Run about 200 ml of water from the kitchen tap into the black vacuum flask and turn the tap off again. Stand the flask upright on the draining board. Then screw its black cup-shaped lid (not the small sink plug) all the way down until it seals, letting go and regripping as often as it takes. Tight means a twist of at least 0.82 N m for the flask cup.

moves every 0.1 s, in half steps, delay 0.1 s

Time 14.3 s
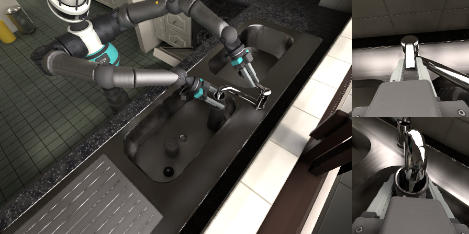C557 R542664376581558490488500401055e430611368 L575653385553571453434500425022e493593455

L501528504495496492500
L501532504496496493500
hold
L501520502
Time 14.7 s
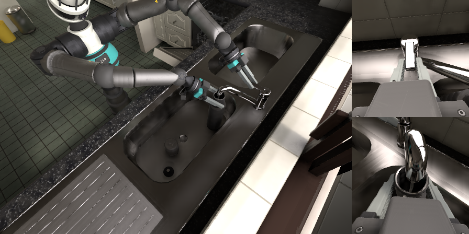C557 R542664376581558490488500401055e430611368 L575656386559561448434500425022e493591457

hold
hold
hold
hold
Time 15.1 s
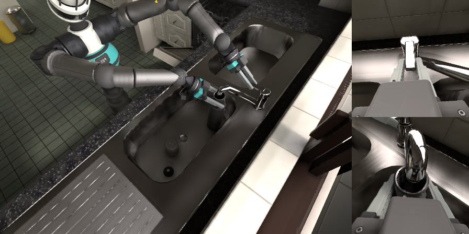C557 R542664376581558490488500401055e430611368 L575656386559561448434500425022e493590457

hold
R478496488 L502508503504496502524
R455494475 L502502503
R430490460 L501498502
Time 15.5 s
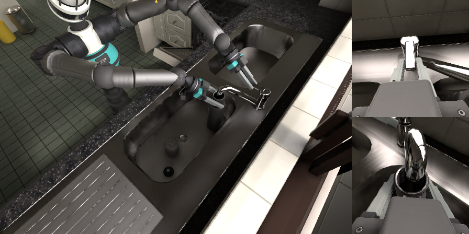C557 R541664376581558490488500401055e429609366 L575656386559562448434499425025e493590457

R412482457501500502500 L496494501
R413460459501504502500 L486482512
R424440464500508500500 L473466520
R434422469500508500500 L452448525501500502500e468426521
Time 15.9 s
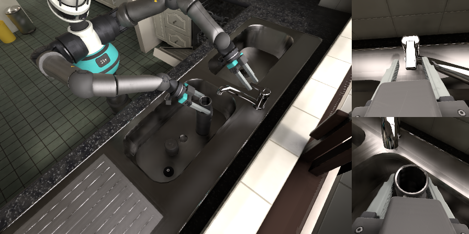C557 R524660366580559489487500401055e417601349 L574655387560563450435500424046e492587457

R442412471502510499500 L432442521504498507500e462422530
R445408471502512499500 L416454500510492512500e467440526
R444410472500510500500 L407470479514488517500e476464514
R442410471501510502500 L406478466515486519500e485482503
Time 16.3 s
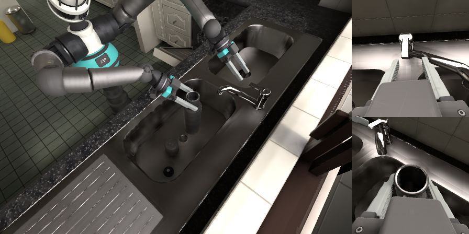C557 R510643360579558483479500402055e404588342 L560644390558567453437500422046e484572462

R441412469501512502500 L403482461516488521500e497494495
R436420465500512500500 L413488462516488521500e507508486
R429430458500512500500 L428500463513490520500e513522477
R421446449500512500500 L469524468508494512500e522538471
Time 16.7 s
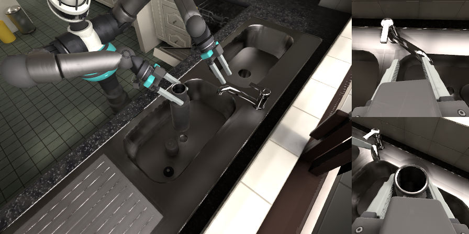C557 R495623352577559476470500405055e385574340 L539639381550581469446501416046e484571459

R416460445500512500500 L507544478e525544476
R416478441500514500500 L524546503e521536498
R414488439500514500500 L523530531e514520524
R412494438500512500500 L526522565
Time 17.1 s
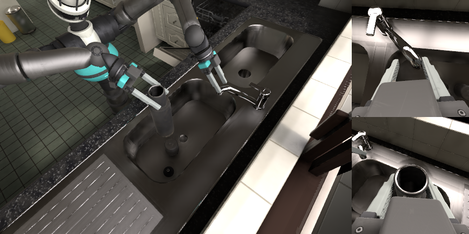C557 R477616339574559469461500408055e366575336 L538646379548583471447500415047e488578459

R414498439500512500500 L529516581
R414500439500512500500 L528504582
R412498438500512500500e415538498 L530500578
R412498436500512500500e414542504 L539500575
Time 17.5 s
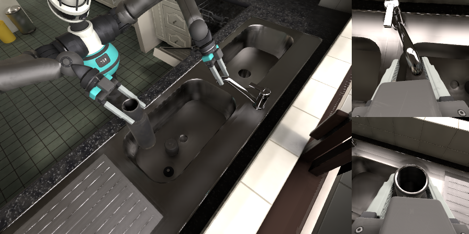C557 R457616326571559462453500412055e346583333 L544649395548583471447501415046e488581474

R414498439500512500500 L546500570
R413498440500512500500 L553500566
R413498440500512500500 L557500558
R414498439500512500500 L565500551
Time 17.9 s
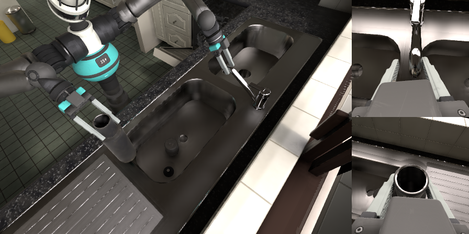C557 R438616312568559456445500416055e329596335 L555649410548583471447501415046e489585482

R420500440502512499500 L566500545
R433506449502510499500 L555500533500498500500
R447510456 L539498520
R458516461 L520498508
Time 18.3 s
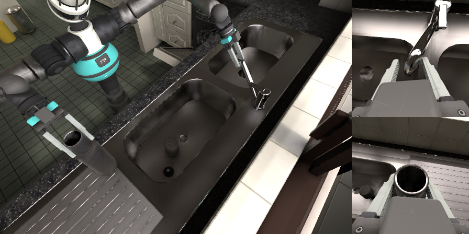C557 R423617301564559451440500420055e322605338 L566649418548583471448501415046e490588482

R464520464
R470518469
R477514477
R488506489
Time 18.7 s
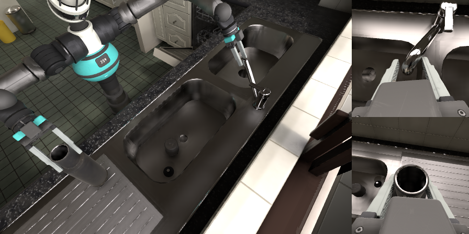C557 R414622292564559451439500421055e317614341 L569649419548583472448501415046e491589481

R496500498 L501500502
hold
hold
hold
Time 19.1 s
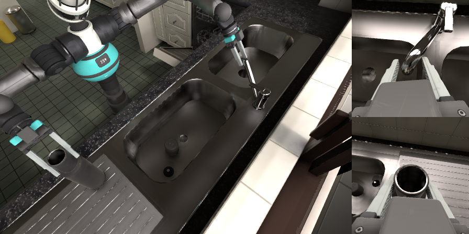C557 R413622291564559451439500421055e317614342 L569649419548583472448501415046e491589481

hold
hold
R501496502
hold
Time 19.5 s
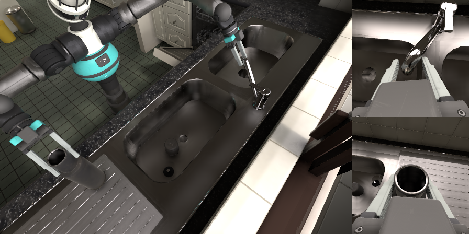C557 R414622291564559451439500421055e317614342 L569649419548583472448501415046e491589481

hold
hold
R498500501
R498504501
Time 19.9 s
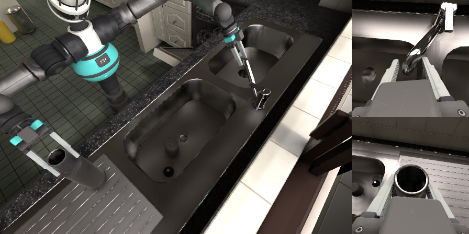C557 R414622291564559451439500421055e317614342 L569649419548583472448501415046e491589481

R499508503
R499510503
R499510503
R500498500
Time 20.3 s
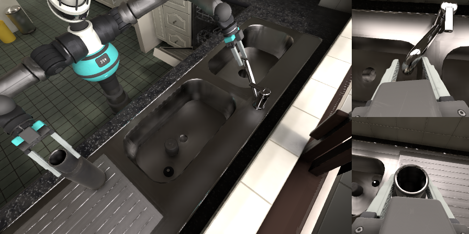C557 R414624291564558451439500421055e316615342 L569649419548583472448501415046e491589481

hold
hold
hold
hold
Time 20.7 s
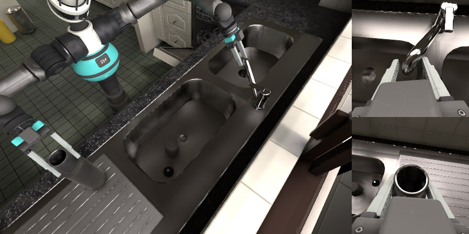C557 R414624291564559451439500421055e316614342 L569649419548583472448501415046e491589481

hold
R500500500500500500525 L487480509
L472458516
L452444515497504499500
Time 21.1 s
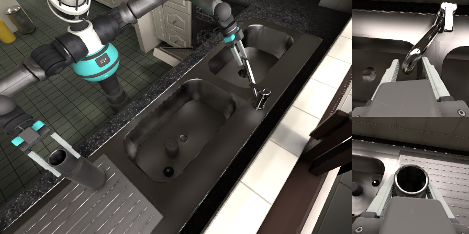C557 R414623291564559451439500421059e316615342 L568647420548583472448501415046e490588483

R497500502 L434444505495512496534
R484488513 L420462488491522494500
R469472525 L414482471487528492500
R457458533 L411490463485532488500
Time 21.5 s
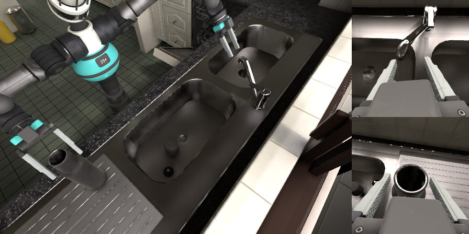C557 R411621293564559451439500421080e315617343 L552636420547579461438499421065e483589499

R451454539 L409492459485534488500
R462456551503500505500 L407492461485534488500
R483466561507500510500 L407494461486534490500
R525488567510498515500 L407494461485532491500
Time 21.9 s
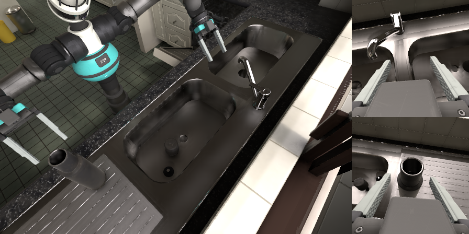C557 R403613301564560451439500421080e313619345 L534634412543571444423498437080e481597507

R561512570516498521500 L407492461483532489500
R577526569517498522500 L411492463485532488500
R578530564517498522500e564406470 L418494466487530492500
R578538557517500522500 L436494475491524494500
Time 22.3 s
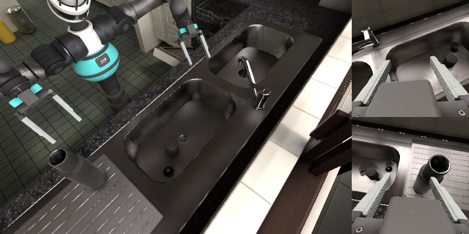C557 R413614316555573458440500420080e321604339 L514632404533560427410499457080e478607512

R580544548516502521500 L457496483492516496500
R581556540518502520500 L480500492
R579560532517504518500
R576562529515504516500 L500500500500502500500
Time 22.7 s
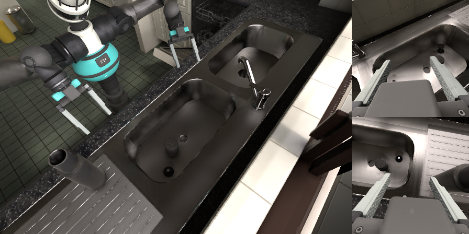C557 R430624327541585468439500421080e340586334 L504631400526555420405500469080e478610513

R576562529515502516500
R578562528515504519500e611482501
R578562528515504519500e615490508
R578562528514504517500
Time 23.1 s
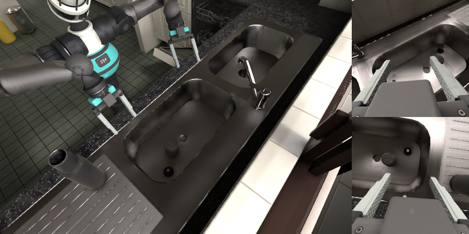C557 R447638333527594478436500423080e365580332 L504631400525555420405500470080e478610513

R575564527515504516500
R570568526517504518500
R564574525514504517500
R555584521512502514500
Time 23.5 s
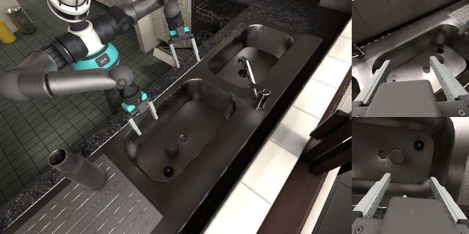C557 R464652339513599489433500425080e390585336 L504631400525555420405500470080e478610513

R546590515508500509500
R537594509506500506500
R530598509505500504500e549560520
R524596508505500504500e541556523
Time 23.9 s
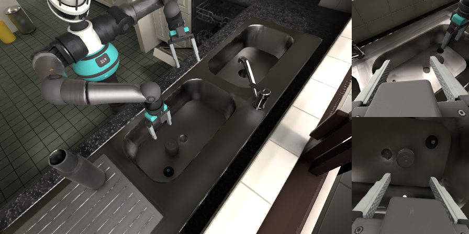C557 R476674344503600497433500426080e409601342 L504631400525555420405500470080e478610513

R519588507503500505500
R515568505502500503500
R511544502501500502500
R506520501
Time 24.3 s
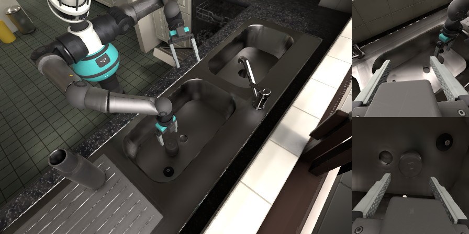C557 R480692345500600499433499426080e416612347 L504631400525555420405500470080e478610513

R500506500
hold
hold
hold
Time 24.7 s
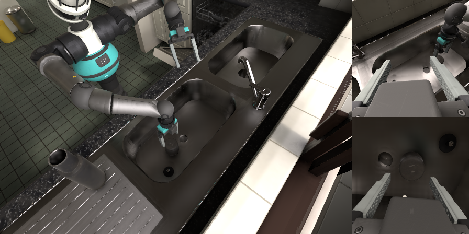C557 R480693345500600499433499426080e416612347 L504631400525555420405500470080e478610513

hold
hold
hold
hold
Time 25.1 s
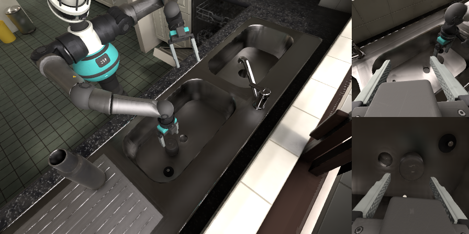C557 R480693345500600499433499426080e416612347 L504631400525555420405500470080e478610513

R498522497502500499500
R497542492
R498554494502498499500
R499556498
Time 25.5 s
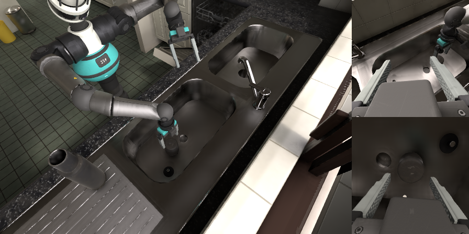C557 R480699344500600500433500426080e416617347 L504631400525555420405500470080e478610513

R498560501500500500500
R500558500
R500548500
R500536500
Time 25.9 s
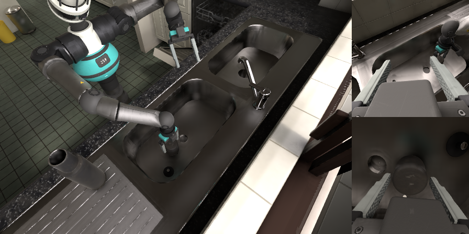C557 R479710344500600501433501426080e417624350 L504631400525555420405500470080e478610513

R500520500
hold
hold
R500500500500500500460
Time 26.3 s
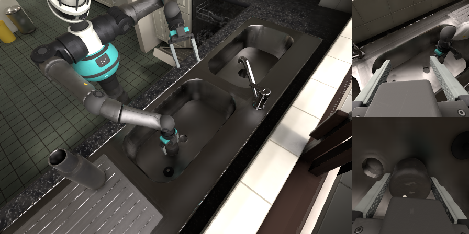C557 R479715344500600500433501426080e418628352 L504631400525555420405500470080e478610513

R500500500500500500460
R500500500500500500460
R500500500500500500490
R500500500500500500490
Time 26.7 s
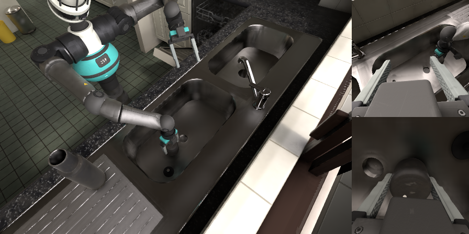C557 R479715344500600500433501426073e418628351 L504631400525555420405500470080e478610513

R500500500500500500490
hold
hold
R500496500
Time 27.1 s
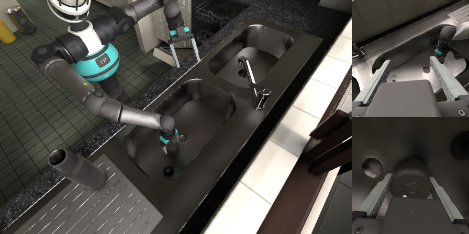C557 R479715344500600500433500426073e418628351 L504631400525555420405500470080e478610513

R500476500 L499502496493506500500
R500448500 L496506491487512499500
R500420500 L493512486481520496500
R499402498 L489514483474526498500
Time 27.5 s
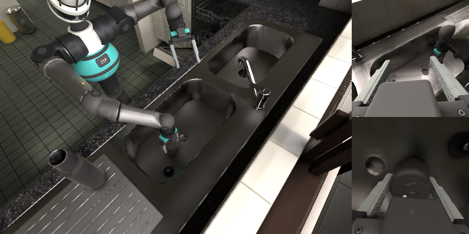C557 R480710344501600500433500426073e417623349 L504632399522551417403499474080e477613514

R498394497 L490514485472526497500e489526509
R492394496 L491512487473526496500e496520501
R482396488501504502500 L491510487473526496500e499530498
R475400480501508502500 L486506483473524496500e503552486
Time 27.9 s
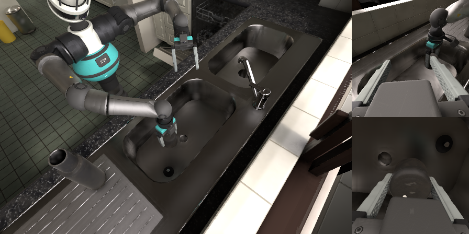C557 R478684343501600500433500426073e411606343 L501635395503531405400498496080e475621515

R467404476501508502500 L466506467481520496500e510546479
R462408472500508500500 L447506451489514498500
R462416472500508500500 L439502444497508499500e522522469
R465422475501508502500e463456491 L435498445e524522463
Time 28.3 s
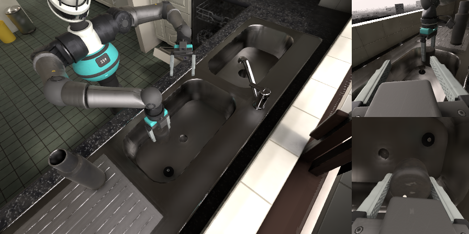C557 R472666338501600500429500430073e404596339 L495636389492519402400500508080e477628511

R467426476501508502500e468458495 L432494444502502499500e525522457
R465422473500508500500 L428492442502504499500
R462420472500510500500 L426494439503504501500
R461414470500510500500 L424494435503502501500
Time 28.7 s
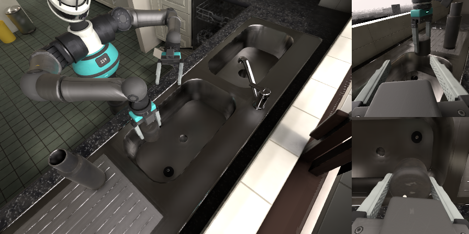C557 R463646332501600500424501435073e394586337 L478635374488519403401500512080e484638497

R459408470501510502500 L423492431503502501500
R459408470501510502500 L422492429
R457408468500510500500 L419492428502502499500
R457408468498508501500 L419494428503502498500
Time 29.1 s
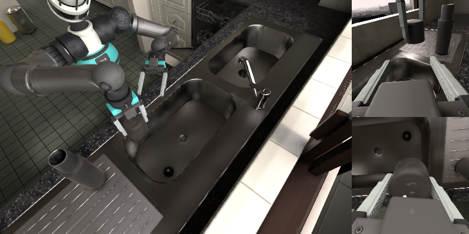C557 R454627325501600501419501441073e387578338 L460633359486521403401499514080e484653472

R454412466498508501500 L421496427502504499500
R445426460500508500500e478472510 L423498426500506500500
R433446453500506500500e467480500 L423500424498508501500
R425470451e455492489 L424502421496510501500
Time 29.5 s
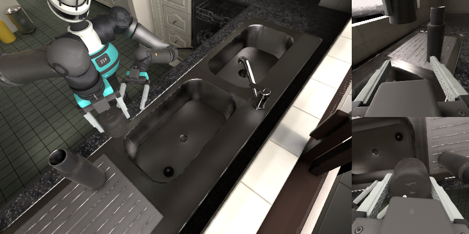C557 R444610318501600500416501445073e384574340 L445632345484522404401500517080e480658452

R428490452e451502484 L427504421496510501500
R444498462e463504488 L428506420496510501500
R466500477 L430506419494510502500
R485500491 L433506424494510502500
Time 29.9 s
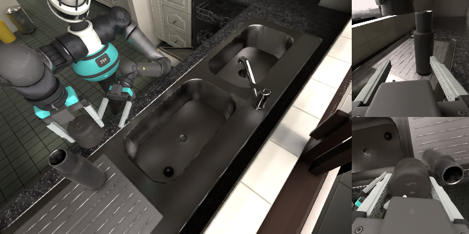C557 R429606308501600500416501446073e373574337 L427633325476518405403500525080e468659429

R496500498 L442506433496508501500
L457504449496506501500
R501500502501502502500 L475504469
R501500502 L491502487498502501500
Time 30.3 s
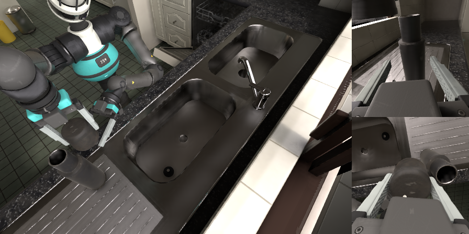C557 R428606307501600500416501446073e373574337 L415634312470515406405500530080e460658420

R500500500500500500500
hold
L500500500
L498502494
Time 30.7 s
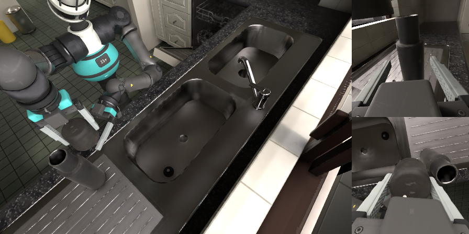C557 R428606307500600500415500447073e373574337 L414634311470514406405500531080e460658420

L491506475
L485510455
L483512449
R495500496 L485508452
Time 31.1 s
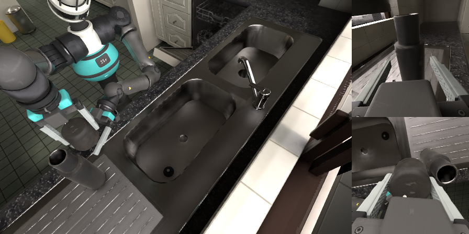C557 R428606307500600500415500447073e373574337 L412636306469514406405500531080e458656417

R481500486 L487506458502500499500
R464500474 L487504463
R453502469 L490502466500500500500
R449502466 L491502472500500500460
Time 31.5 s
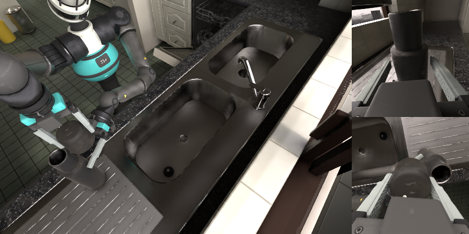C557 R422606303500600501415501447073e369575336 L409637295469515406405500531080e452651409

R448500465 L496502486500500500460
R452500467498500501500 L498502497500500500460
R464504474 L500502500501500502490
R476508482 L500502500501500502490
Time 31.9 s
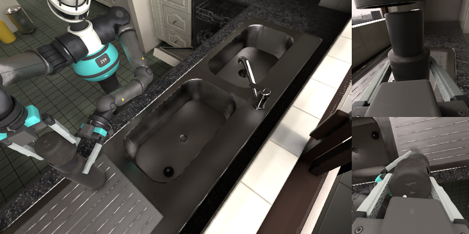C557 R413607297500600500415501447073e365576334 L408637292469515406405500531071e451650408

R488506493 L500502500500500500490
hold
hold
hold
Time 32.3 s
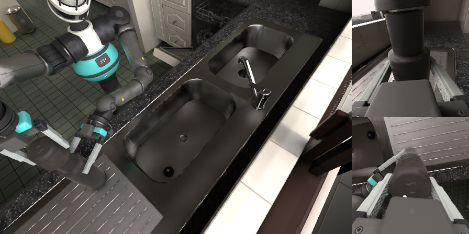C557 R409608295500600500415500447073e363577334 L408637292469515406405500531071e451650408

hold
R502502499
R502506499
R501508502
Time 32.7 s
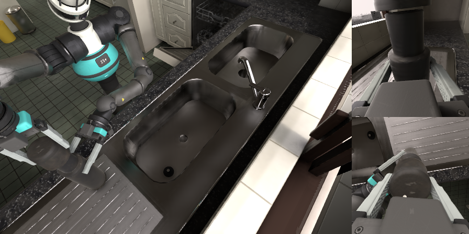C557 R409608295500600500415500447073e363577334 L408637292469515406405500531071e451650408

R501510502
R500510500
R500512500
R500512500
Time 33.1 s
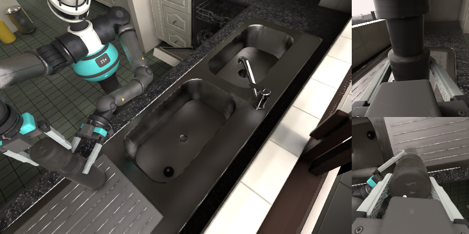C557 R410610295500600500415500447073e362578333 L408637292469515406405500531071e451650408

R500512500
R500512500
R500510500
R500510500
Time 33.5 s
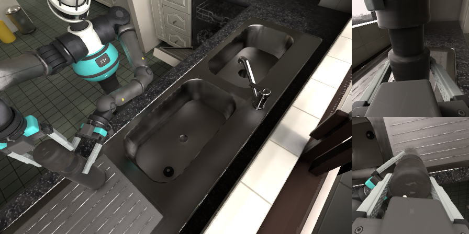C557 R410613295500600500415500447073e360580333 L408637292469515406405500531071e451650408

R500512500
R499512498
R499510498
R500510500
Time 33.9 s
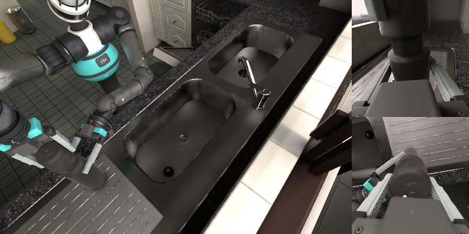C557 R409615295500600500415500447073e359581332 L408637292469515406405500531071e451650408

R500512500
R500512500
R500510500e494498502
R500510500
